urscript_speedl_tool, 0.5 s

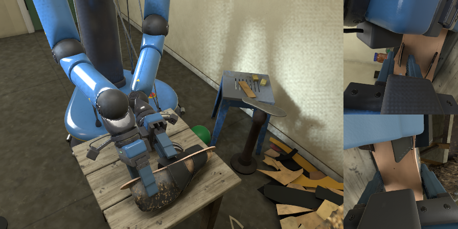R -53 565 359, 36 79 -50, 45 -62 -64, 72. L 8 529 425, 47 12 -87, -12 99 7, 26. Camera 1052, 2 66 75, 100 -3 0

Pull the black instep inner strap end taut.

speedl(in_tool([0.000, 0.000, 0.000, 0.00, 0.00, 0.00]), a=5) # right
rq_move(85) # right
speedl(in_tool([0.000, -0.004, 0.007, 0.00, 0.00, 0.00]), a=5) # left
rq_move(254) # left
